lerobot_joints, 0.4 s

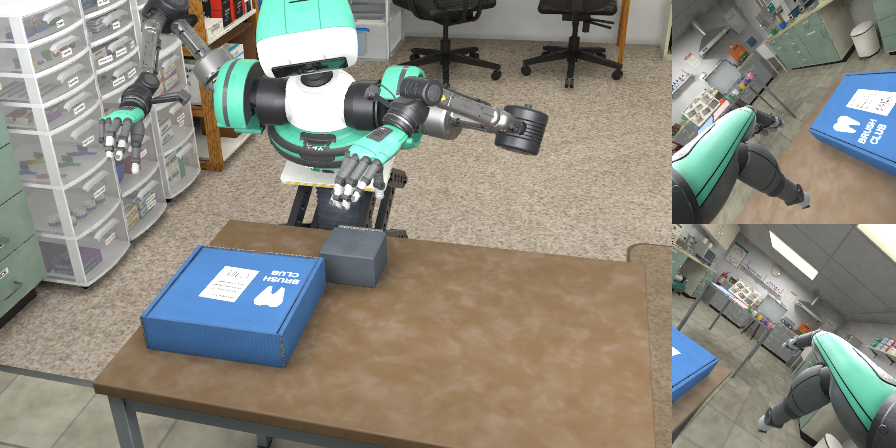R joints 51 138 -24 140 0 -12 132, 536 -289 263, 63 11 -77, 75 14 64, 96, tips 15 -10 124, 24 104 125, 6 104 125, -10 40 66, -21 39 59. L joints 113 68 -61 107 91 -67 10, 603 227 268, 23 -13 -96, -83 49 -26, 96, tips 15 10 124, 21 -103 125, 4 -104 126, -13 -105 122, -28 -103 103. Torso joints 80. Base. Camera 1818 584 926, -83 -27 -49, -29 96 -5
{"right_j1.pos": 51.4, "right_j2.pos": 138.2, "right_j3.pos": -23.9, "right_j4.pos": 140.0, "right_j5.pos": -0.2, "right_j6.pos": -11.8, "right_j7.pos": 131.6, "right_grip.pos": 100, "right_thumb_x.pos": 14.9, "right_thumb_y.pos": -10.3, "right_thumb_z.pos": 123.6, "right_index_x.pos": 24.0, "right_index_y.pos": 103.9, "right_index_z.pos": 124.9, "right_middle_x.pos": 6.3, "right_middle_y.pos": 104.1, "right_middle_z.pos": 124.8, "right_ring_x.pos": -9.8, "right_ring_y.pos": 40.1, "right_ring_z.pos": 65.9, "right_little_x.pos": -21.4, "right_little_y.pos": 38.7, "right_little_z.pos": 59.2, "left_j1.pos": 112.7, "left_j2.pos": 68.4, "left_j3.pos": -60.6, "left_j4.pos": 107.0, "left_j5.pos": 90.9, "left_j6.pos": -67.2, "left_j7.pos": 10.2, "left_grip.pos": 100, "left_thumb_x.pos": 15.5, "left_thumb_y.pos": 10.4, "left_thumb_z.pos": 123.5, "left_index_x.pos": 20.9, "left_index_y.pos": -102.7, "left_index_z.pos": 125.2, "left_middle_x.pos": 3.8, "left_middle_y.pos": -103.9, "left_middle_z.pos": 125.8, "left_ring_x.pos": -12.6, "left_ring_y.pos": -105.1, "left_ring_z.pos": 121.6, "left_little_x.pos": -27.9, "left_little_y.pos": -103.2, "left_little_z.pos": 102.9, "t1.pos": 80.1, "forward.pos": 0.0, "left.pos": 0.0, "turn_left.pos": 0.0}

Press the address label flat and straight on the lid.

{"right_j1.pos": 52.0, "right_j2.pos": 138.5, "right_j3.pos": -24.2, "right_j4.pos": 140.3, "right_j5.pos": -0.2, "right_j6.pos": -11.6, "right_j7.pos": 131.6, "right_grip.pos": 100, "right_thumb_x.pos": 15.0, "right_thumb_y.pos": -10.8, "right_thumb_z.pos": 123.1, "right_index_x.pos": 23.9, "right_index_y.pos": 103.9, "right_index_z.pos": 124.9, "right_middle_x.pos": 6.3, "right_middle_y.pos": 104.3, "right_middle_z.pos": 124.8, "right_ring_x.pos": -9.9, "right_ring_y.pos": 40.1, "right_ring_z.pos": 65.5, "right_little_x.pos": -21.1, "right_little_y.pos": 38.6, "right_little_z.pos": 59.2, "left_j1.pos": 112.7, "left_j2.pos": 68.3, "left_j3.pos": -60.7, "left_j4.pos": 106.8, "left_j5.pos": 90.9, "left_j6.pos": -67.3, "left_j7.pos": 10.1, "left_grip.pos": 100, "left_thumb_x.pos": 15.4, "left_thumb_y.pos": 10.6, "left_thumb_z.pos": 124.0, "left_index_x.pos": 21.0, "left_index_y.pos": -104.3, "left_index_z.pos": 125.1, "left_middle_x.pos": 4.1, "left_middle_y.pos": -103.3, "left_middle_z.pos": 125.6, "left_ring_x.pos": -12.5, "left_ring_y.pos": -104.2, "left_ring_z.pos": 121.6, "left_little_x.pos": -27.9, "left_little_y.pos": -103.1, "left_little_z.pos": 102.4, "t1.pos": 80.2, "forward.pos": 0.0, "left.pos": 0.0, "turn_left.pos": 0.0}
